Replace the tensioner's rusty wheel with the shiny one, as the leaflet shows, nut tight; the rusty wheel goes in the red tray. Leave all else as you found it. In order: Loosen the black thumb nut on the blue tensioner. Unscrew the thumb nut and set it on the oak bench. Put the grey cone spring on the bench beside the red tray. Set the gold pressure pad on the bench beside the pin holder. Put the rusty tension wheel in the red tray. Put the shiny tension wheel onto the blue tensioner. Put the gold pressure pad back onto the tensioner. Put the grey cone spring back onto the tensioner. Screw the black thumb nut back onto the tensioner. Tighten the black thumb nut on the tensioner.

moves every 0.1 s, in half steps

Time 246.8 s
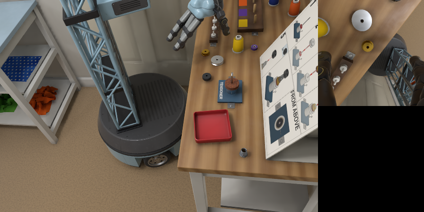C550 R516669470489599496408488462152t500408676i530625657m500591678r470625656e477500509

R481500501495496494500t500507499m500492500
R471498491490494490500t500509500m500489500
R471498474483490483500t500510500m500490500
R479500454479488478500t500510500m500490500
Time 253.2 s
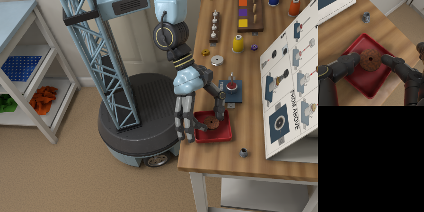C550 R512678381531576442419490442040t500467675i530594676m500530678r470595676e499525479

R501510502
R501512502
R501510502
R501510502
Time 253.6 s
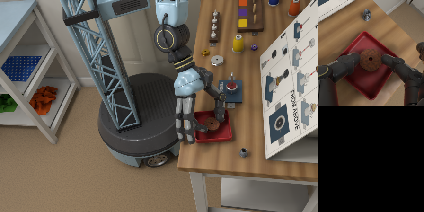C550 R513680381531575442419490442040t500467675i530594676m500530678r470595676e500527478

R501512502
R501512502500502500500
R500512500
R500512500
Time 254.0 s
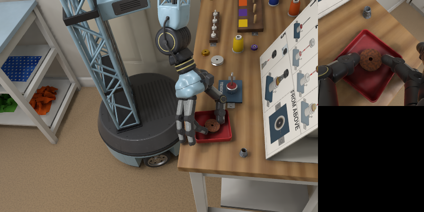C550 R513682381531575442418490443040t500467675i530594676m500530678r470595676e502529477

R500512500
R500498500
hold
hold
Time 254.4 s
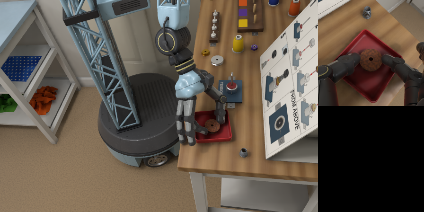C550 R513682381531576442418490443040t500467675i530594676m500530678r470595676e502529477

hold
R500500500
hold
Rt500504499m500492498
R498498501t500501500m500499500
Rt500499500m500501500
hold
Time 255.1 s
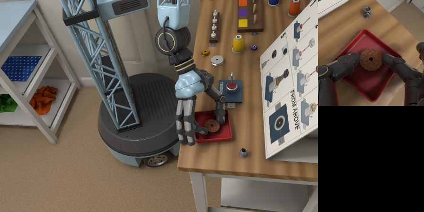C550 R513682381531576442418490443042t500466675i530594676m500532678r470595676e502529477

Rt500499500m500501500
Rt500499500
Rt500496500m500504500
Rt500494500i500514493m500506500r500514493
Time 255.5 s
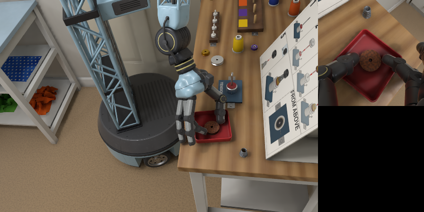C550 R513682381531576442418490443045t500465675i530594676m500533678r470595676e502529477

R500492500i500520489r500520489
R500476500i500522486r500522486
R500462500i500516489r500515489
R501458502i500511491r500511492
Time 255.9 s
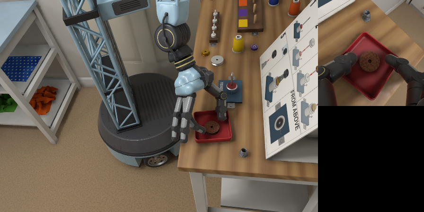C550 R513678381531575442418490443055t500460675i530618663m500538678r470617663e499526479

R500466500i500506495r500507495
R500480500i500503497
Ri500502498r500501499
R500500500r500501499
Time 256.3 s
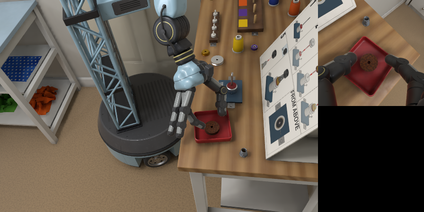C550 R513673381531575442418490443055t500460675i530624658m500538678r470623659e496522481

Ri500501499
Rr500503497
Rt500494502m500506501
Rt500478506m500521504
Rt500463505m500538503
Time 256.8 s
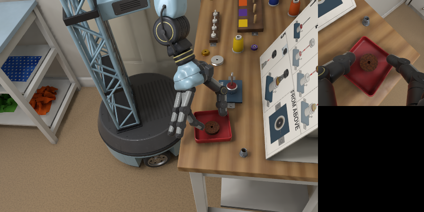C550 R513674381531576442418490443069t500453678i530624657m500546680r470622659e496522481

Rt500455499m500542499
Rt500467495m500531495
Rt500482495
Rt500492497
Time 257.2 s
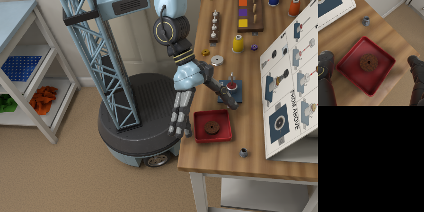C550 R513674381531576442418490443152t500412678i530624657m500588679r470622659e496522481

hold
Rt500498499m500499500r500502498
R490492503503502500500t500503499m500495500
R476484505504504499500t500507499m500492500
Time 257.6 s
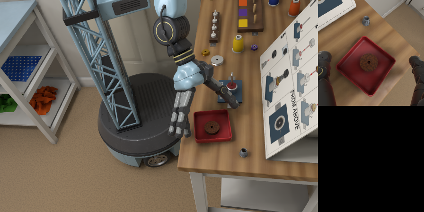C550 R512673382530576442418490443152t500410676i530624657m500587678r470621660e495521481

R457468512510508497500t500509499m500490500r500503497
R445458523516512498500t500510500m500490500e410444509
R446456535519516499500t500510500m500490500e411442521
R459464545519514499500t500508500m500490500e419450525
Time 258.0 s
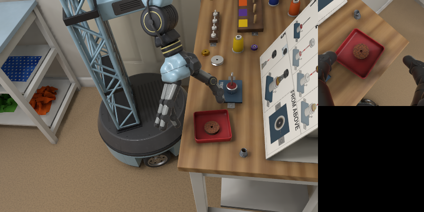C550 R502666386527580447414496450130t500421676i530624657m500574678r470621660e481512483

R469472550517514500500t500507500m500489500e417456521
R471474548517514500500t500506500m500489500e411458518
R479478550514512499500t500507500m500489500e420466516
R491486551514510499500t500508500m500489500e432474512
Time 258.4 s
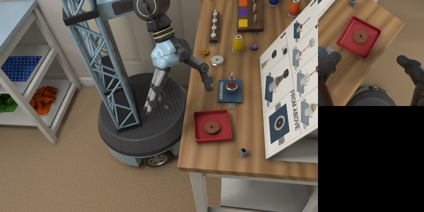C550 R496661395523585453409501458109t500429676i530624657m500561678r470621661e466504488

R496494552513508501500t500508499m500488500e437480509
R497490550513508501500t500509499m500488499e433482507
R496492560514510499500t500509500m500488494e434482508
R504492584517514500500t500509500m500489489e441480521
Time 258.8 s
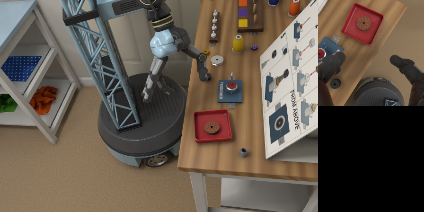C550 R495659406520589459407504464084t500439676i530624657m500546676r470621661e455500490

R514496614523516501500t500509500m500490485
R519498627522516503500t500509500m500496493
R525504623522516503500t500509498m500497494
R537514619524518502500t500510492
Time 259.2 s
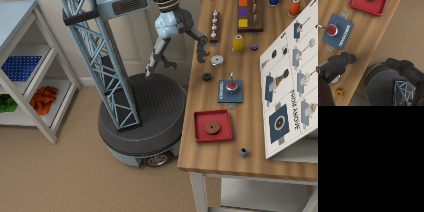C550 R498658429514594469403507476065t500449676i530624657m500536664r470621661e449496499

R543522613525520504500t500511487
R552534605526520506500t500511486e529510482
R565548592528522507500t500506497i500499501m500496498r500503497e544524455
R575564569528522507500t500498501i500501500m500500499r500504496e564540428
